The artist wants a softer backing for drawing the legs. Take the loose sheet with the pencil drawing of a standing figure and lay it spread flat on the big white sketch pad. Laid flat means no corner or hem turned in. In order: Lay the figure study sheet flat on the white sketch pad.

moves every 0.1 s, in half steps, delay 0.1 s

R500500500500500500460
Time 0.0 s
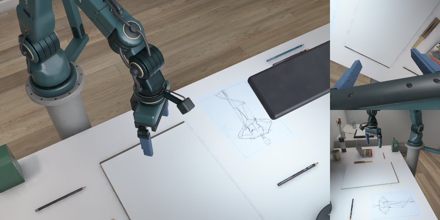C550 R482683386500600500471500404110

R514508520494494500460
R536518552485486499460
R556528580477478498500
R561534589475476497460
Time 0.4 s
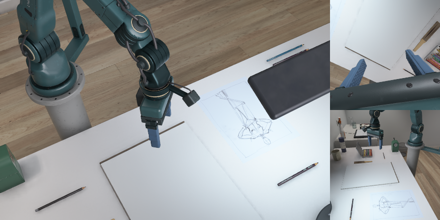C550 R486686392501600494476495403078

R561538589475476497474
R559540588475476497500
R559542588475476497500
R560542586477476498500
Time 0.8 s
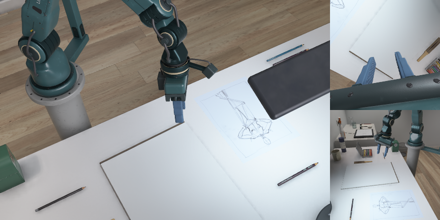C550 R497693408504598478491479403044

R561546584477478498500
R559548583477478498500
R558552585477476498500
R559552583477476498500
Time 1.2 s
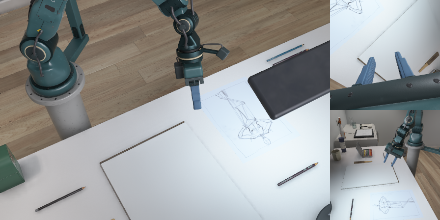C550 R509702425509593464505464407044

R560554582477478498500
R559556583478478496500
R557558583477478498500
R555558578480478497500
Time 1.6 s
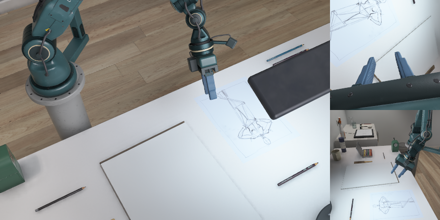C550 R520712440517587453518450415044

R553562575479480499500
R550564572480480497500
R550570572480480497500
R549572569482482498500
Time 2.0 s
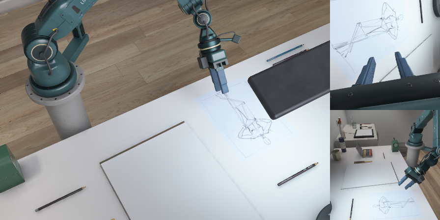C550 R530724455525579444528439426044

R536556552485486499500
R519530530
hold
hold
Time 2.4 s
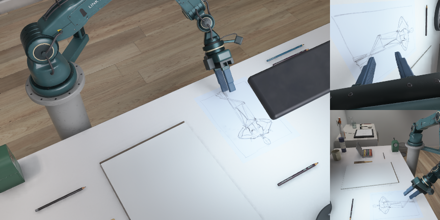C550 R536733463530574440533433434044

R500500500
R502504501
R508520507
R512536513
R509538512
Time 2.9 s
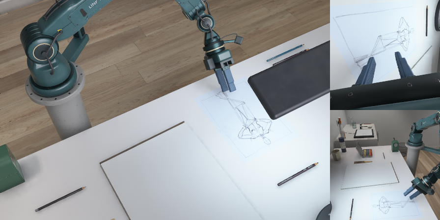C550 R536734464530574440533433434044

R500530511
R485516531
R470508557
R459508577
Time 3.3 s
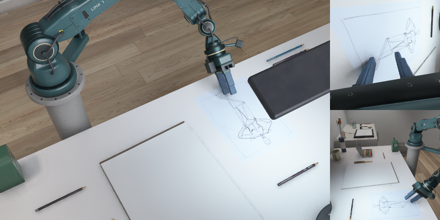C550 R537739467530574440533433434043

R457508578
R455508577
R459504570
R472494547
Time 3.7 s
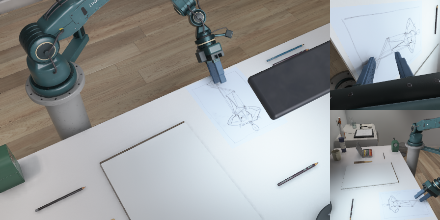C550 R529739481530574440533433434043

R481484534
R472484554
R460494581
R464516574
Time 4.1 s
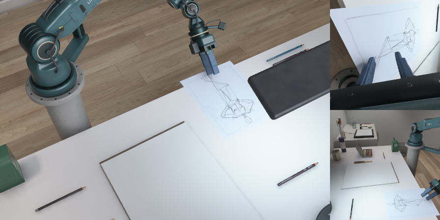C550 R524737490530574440533433434044

R481534540
R496540505
R506532489
R513520475
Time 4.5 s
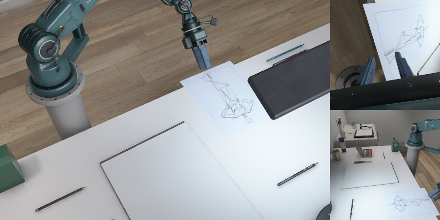C550 R519742500530574440533433434044

R515510471
hold
hold
R500500500
